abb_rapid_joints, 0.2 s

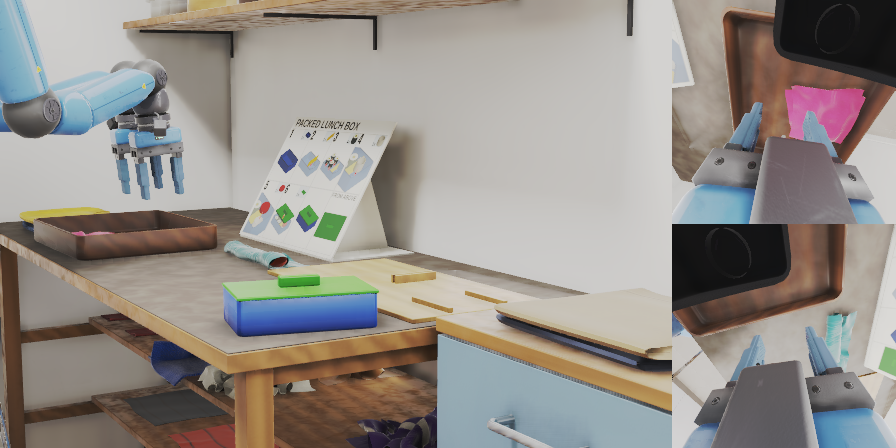R joints -27 14 93 -3 -101 -58, 493 -18 130, 11 -1 -99, 99 -10 11, 60. L joints -14 10 98 -1 -101 -82, 506 111 131, 11 -1 -99, -99 10 -11, 60. Torso joints 759. Base. Camera -421 -2020 344, 55 83 -13, 83 -55 -1
T_ROB_R: MoveAbsJ [-27.3,13.7,92.5,-3.3,-101.0,-57.8], vmax, fine, tool0;
T_ROB_R: g_MoveTo 59.6;
T_ROB_L: MoveAbsJ [-14.2,10.1,97.5,-0.8,-101.3,-81.7], vmax, fine, tool0;
T_ROB_L: g_MoveTo 59.5;
Set_torso [758.7];
Set_base [0.0,0.0,0.0];

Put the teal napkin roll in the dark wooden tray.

T_ROB_R: MoveAbsJ [-22.3,13.9,92.9,-3.6,-100.7,-62.9], vmax, fine, tool0;
T_ROB_L: MoveAbsJ [-18.7,14.3,92.3,-1.6,-99.6,-77.5], vmax, fine, tool0;
